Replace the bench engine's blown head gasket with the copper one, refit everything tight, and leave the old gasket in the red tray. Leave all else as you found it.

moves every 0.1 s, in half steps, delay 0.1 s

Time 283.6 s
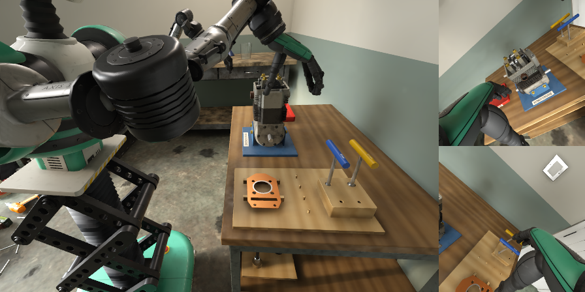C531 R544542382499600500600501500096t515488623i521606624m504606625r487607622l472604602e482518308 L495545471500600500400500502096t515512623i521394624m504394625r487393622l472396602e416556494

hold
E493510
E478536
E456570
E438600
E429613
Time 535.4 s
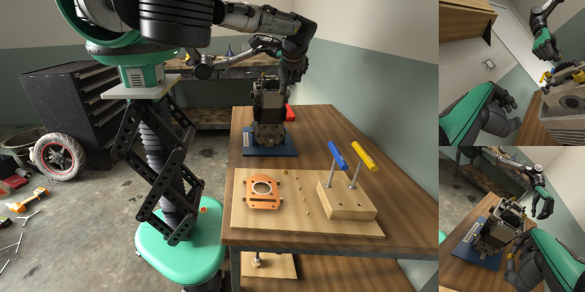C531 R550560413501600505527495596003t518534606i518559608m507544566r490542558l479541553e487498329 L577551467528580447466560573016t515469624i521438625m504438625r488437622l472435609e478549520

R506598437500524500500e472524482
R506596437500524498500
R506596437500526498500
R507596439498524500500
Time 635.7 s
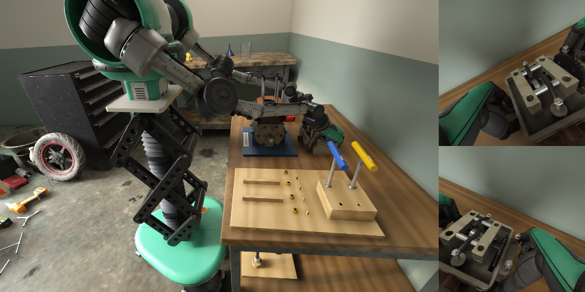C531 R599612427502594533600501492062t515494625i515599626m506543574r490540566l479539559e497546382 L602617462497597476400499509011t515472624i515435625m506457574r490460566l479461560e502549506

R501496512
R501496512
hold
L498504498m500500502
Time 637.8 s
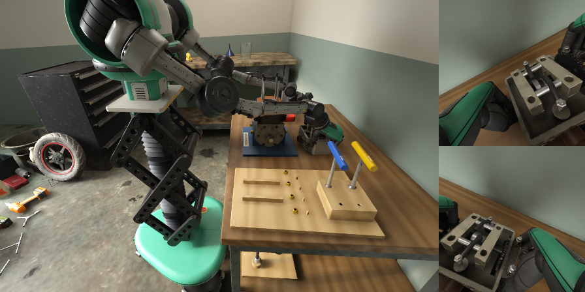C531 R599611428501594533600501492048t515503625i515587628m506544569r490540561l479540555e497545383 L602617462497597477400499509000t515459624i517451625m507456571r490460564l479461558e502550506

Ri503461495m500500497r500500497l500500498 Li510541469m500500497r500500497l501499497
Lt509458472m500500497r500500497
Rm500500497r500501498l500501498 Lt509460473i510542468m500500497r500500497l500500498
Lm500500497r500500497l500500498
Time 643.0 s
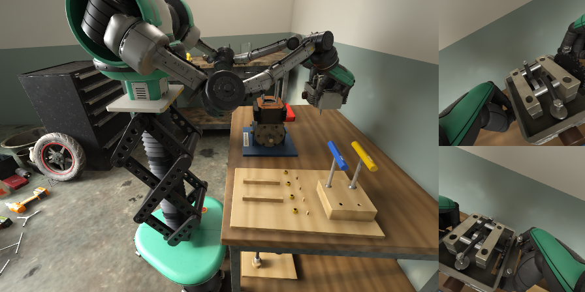C531 R595559430502595532600502491048t514504625i514589627m506545563r490543556l478542551e501538370 L598565463496597476401499510000t512456622i517449625m507455563r490457556l478458551e505541520

R463400511e518460474 L464400505
R461402512e516458476 L460402506
R455406512500500500500e514464483 L454406506
R443418515e507478489 L442414507
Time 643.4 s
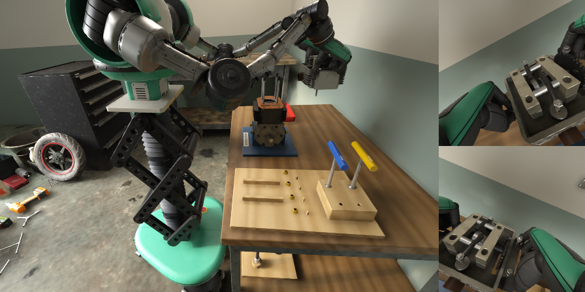C531 R589542431502595532600502490048t514504625i514589627m506545563r490543556l478542551e504531366 L592548465497597476401499510000t512456622i517449625m507455563r490457556l478458551e505537524

R429432518 L427430511i511543468
R415450520 L415450512
R407470520 L407470512
R403486521 L403484513e456508548
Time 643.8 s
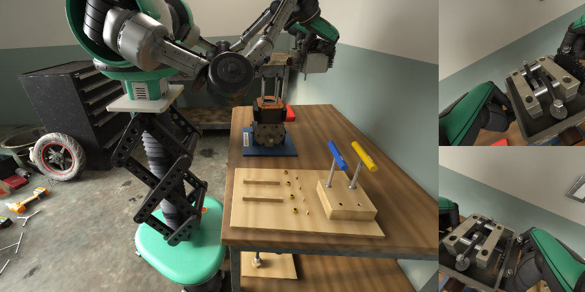C531 R577531434502595533599501490048t513504625i514589627m506545563r490543556l478542551e504531365 L580537468497597476401499510000t512456622i517449625m507455563r490457556l478458551e503536529

R404492523 L401490513e452506550
R404494523 L403490513
R406494523 L405492513
R421502519t510552488i504462496 L421500509
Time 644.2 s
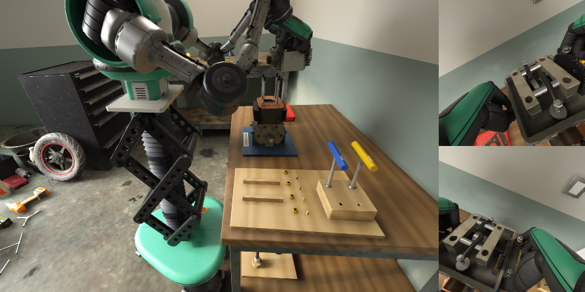C531 R559530437502595532599501490048t513504624i513589627m506545563r490543556l478542551e501535363 L562536471497597476400499510000t512456622i517449625m507455563r490457556l478458551e493538539

R447514513 L446512505
R473520508 L470516499
R490512505 L488508495
hold
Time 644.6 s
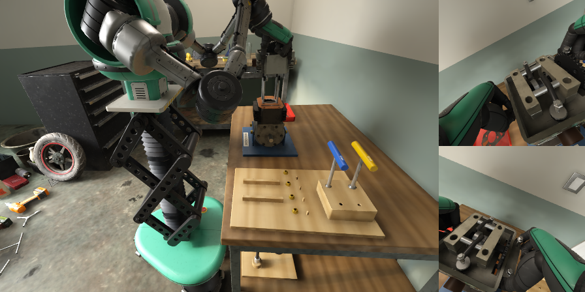C531 R548533440502595532600502490047t513504624i513589627m506545563r490543556l478542551e498539362 L550539474497597477401499510000t512455622i517449625m507455563r490457556l478458551e484539545

hold
hold
R494502505500498498500 L490500495500500500500t510462475
R492508503 L488508495
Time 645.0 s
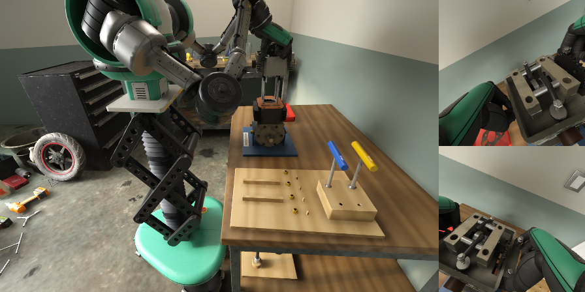C531 R548534440501595532600502490047t513504625i513589627m506545563r490543556l478542551e498539362 L551540474496597477401499510000t512455622i517449625m507455563r490457556l478458551e484539545

R492508503500498500500 L487506493498500500500
hold
L495494494500500500500
hold
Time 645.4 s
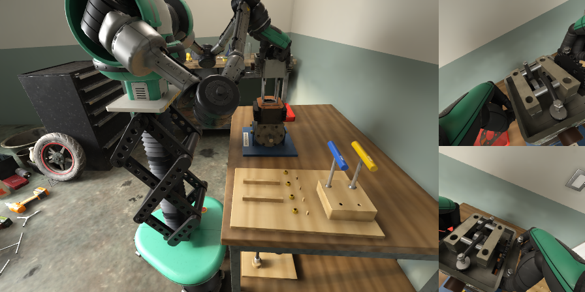C531 R547535439501594533600502492047t513504625i513589627m506545563r490543556l478542551e497541361 L549542474496597476400498509000t512455622i517449625m507455563r490457556l478458551e482540545

hold
R500498504 L495494494
R500500502 L497498494
R500500502
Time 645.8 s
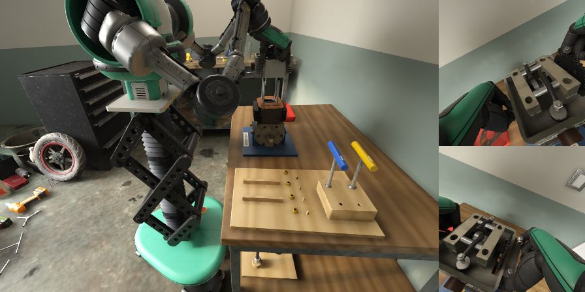C531 R547536440501594533600502492047t513504625i513589627m506545563r490543556l478542551e497541361 L550542474496597476400498508000t511455622i517449625m507455563r490457556l478458551e482540545

R498500504 L497498494
R498500504 L495496494
L495498494
R496500502 L493498495
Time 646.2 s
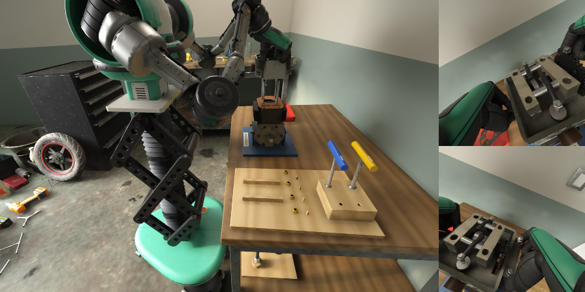C531 R547537439501594533600502492047t513504625i513589627m506545563r490543556l478542551e496541361 L550543474496597476400498508000t511455622i517449625m507455563r490457556l478458551e482540545

R496500502e502496498 L495500494
R498502504e502496498 L495500494
R498502504 L495500494
R498502504 L495500494
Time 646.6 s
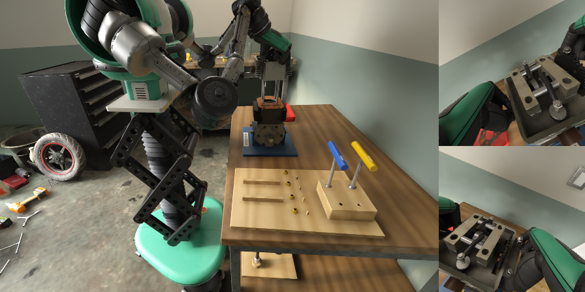C531 R547538440501594533600502492047t513504625i513589627m506545563r490543556l478542551e496541360 L550544474496597476400498508000t511455622i517449625m507455563r490457556l478458551e481540545

R498502502 L495500494
hold
Li511544469
hold
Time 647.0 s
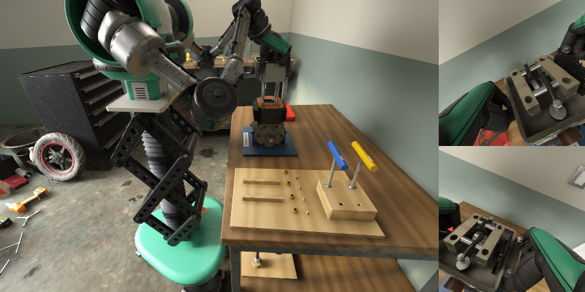C531 R547539439501594533600502492047t513504625i513589627m506545563r490543556l478542551e495541359 L550546473496597476400498509000t511455622i517449625m507455563r490457556l478458551e481541546

Li511544468
R498496504
R498500504 L496496496
R496506504500498500500 L496504496
R496514502 L495512494
R496522502t508553488 L495518494
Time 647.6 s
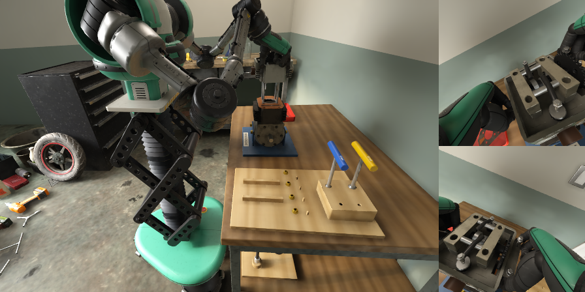C531 R547540440501594533600502492047t514504625i513589627m506545563r490543556l478542551e495542359 L550546474496597476400498509000t511454622i517448625m507455563r490457556l478458551e480541546

R498524502 L495522494
R498526504 L493524495
R498526502 L495524494
R496526502 L496524496
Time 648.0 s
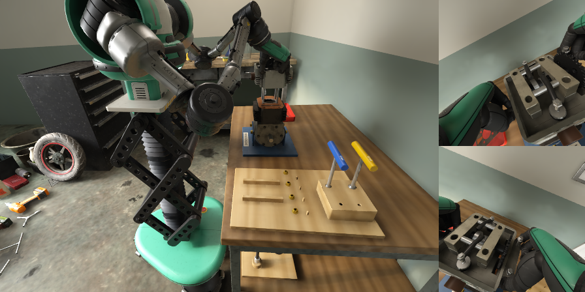C531 R547546440500594533600502492047t513505625i513589627m506545563r490543556l478542551e492545358 L549552474496597476400498508000t511454622i517448625m507455563r490457556l478458551e476542546

R496526502 L495524494500502500500
R496526504 L496524496
R498522502 L495520494
R498516502 L495516494
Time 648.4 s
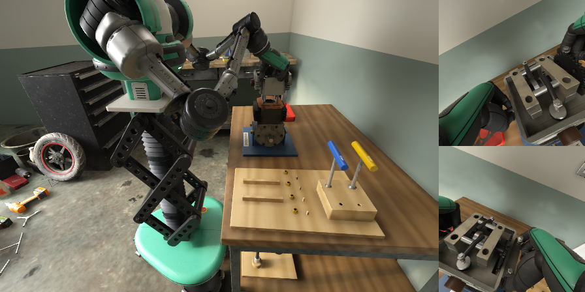C531 R547552440500594533600502492047t513505625i513590627m506545563r490543556l478542551e489547356 L550558474496597476400498509000t511454622i517448625m507455563r490457556l478458551e474543547

R498512502 L495510494
R498510502 L495508494
R496508502 L496506496
hold
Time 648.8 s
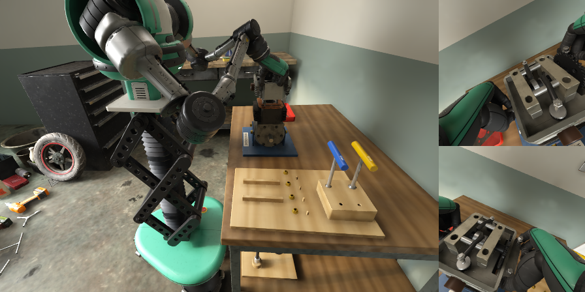C531 R547556439500594533600502492047t513505625i513590627m506545563r490543556l478542551e487548356 L549562473496597476400498508000t511454622i517448625m507455563r490457556l478458551e472544547

hold
hold
R498500502 L495498494
R498508502 L495506494
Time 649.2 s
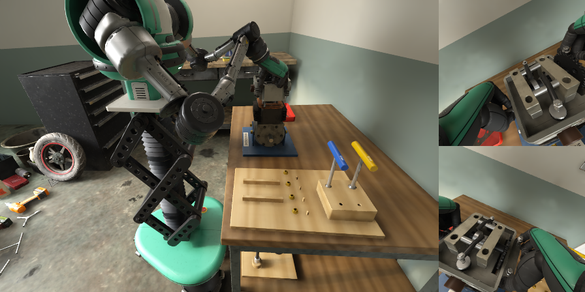C531 R547557439500594533600502492047t514505625i513590627m506545563r490543556l478542551e487548356 L550563473496597476400498508000t511454622i517449625m507455563r490457556l478458551e472544547

R498512502 L495510494
R498512504500500500500 L496510496i511544468
R498510504 L496510496500502500500
R498510502 L496510496
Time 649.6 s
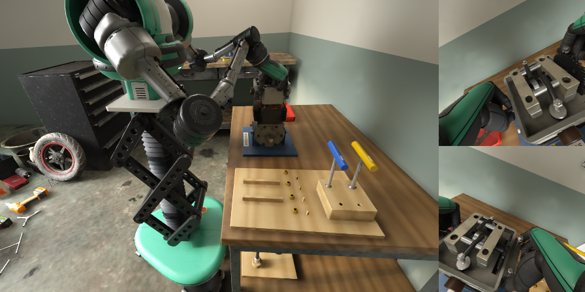C531 R547560440500594533600503492047t513505625i513590627m506545563r490543556l478542551e486549355 L549566474496597476400498509000t511454622i517449625m507455563r490457556l478458551e471545547

R498508502 L497508494
R498508502 L497506494
R498506502 L495506494
R496508502 L496504496
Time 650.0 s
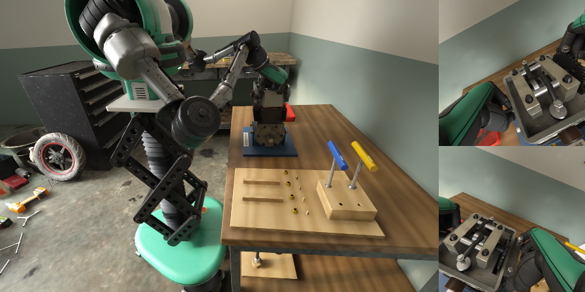C531 R547562440500594533600502492047t513505625i513590627m506545563r490543556l478542551e485550355 L549568473496597476400498509000t511455622i517449625m507455563r490457556l478458551e470545547

R496512502 L498510496
R496516502e500500498 L498512496
L498514496
hold
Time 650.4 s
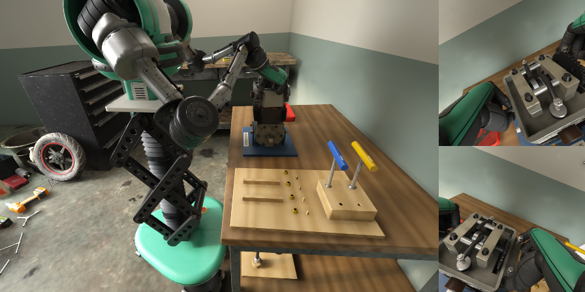C531 R547562439501594534600502492047t513506625i514591627m506545563r490543556l478542551e485550355 L549569473497597476400499509000t511454622i517449625m507455563r490457556l478458551e469545547

hold
Li511543469
hold
hold
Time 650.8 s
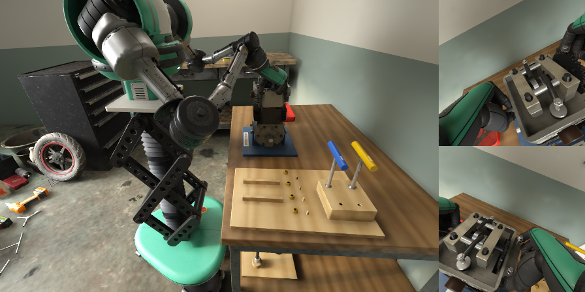C531 R547562439501594533600502492047t513506625i514591627m506545563r490543556l478542551e485549354 L549569473497597476400499508000t511454621i517449625m507455563r490457556l478458551e469545547

R498510504 L498508496
R498506504 L498504496
R498500504 L497500494
R498496502 L497494494
R498492502 L497492494
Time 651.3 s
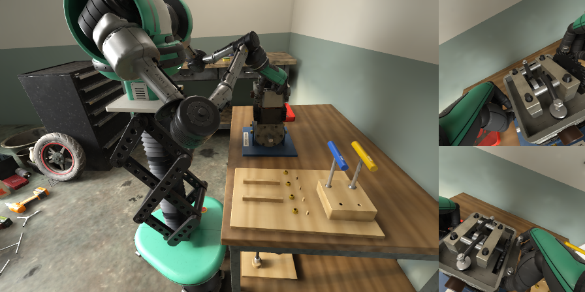C531 R547562440500594533600502492047t513506625i513591627m506545563r490543556l478542551e485549354 L549569473496597476400498508000t511454621i517449625m507455563r490457556l478458551e470545547

R496490502 L495488494500502502500
Lt511463475
hold
R496490502
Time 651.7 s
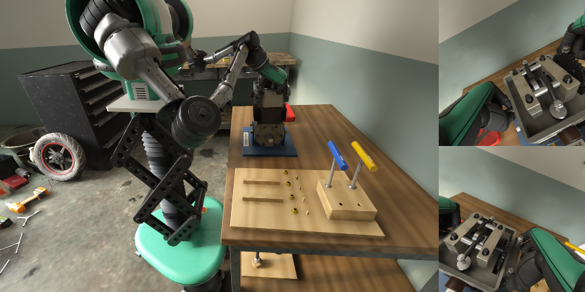C531 R547562440500594533600502492047t513506625i513591627m506545563r490543556l478542551e485549355 L549568474495597477400497509000t511454622i517449625m507455563r490457556l478458551e470545547

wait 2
R496490502498502502500 L497488494500504500500
R496490502498504504500 L497488494498504502500
L497490494498504502500
R494490503500502502500t511550488 L499490494498504502500
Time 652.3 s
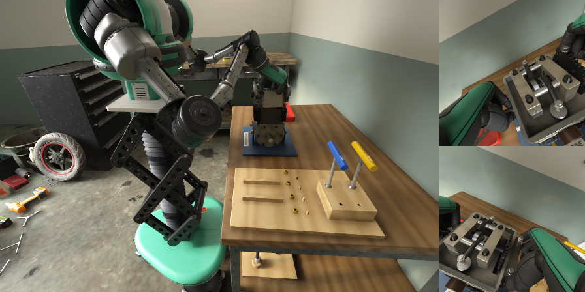C531 R547562440500595532599504490046t512506625i513591627m506545563r490543556l478542551e486549355 L549568474493597476401496510000t511454622i517449625m507455563r490457556l478458551e471545547

R494490503500502502500
R496492502 L497492494i511543469
Rt512551487
hold
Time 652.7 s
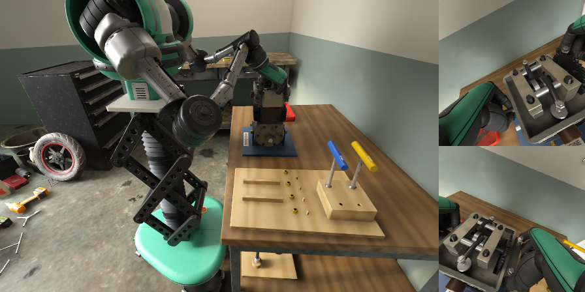C531 R547562440500595532599504490046t512507625i514591627m506545563r490543556l478542551e486549356 L549568473493597476401495511000t511454622i517449625m507455563r490457556l478458551e471545547

hold
R496494502t512550488 L497496494
R496498502 L497498494
R496502502 L497502494t512463474
hold
R496504502t512551487 L497504494
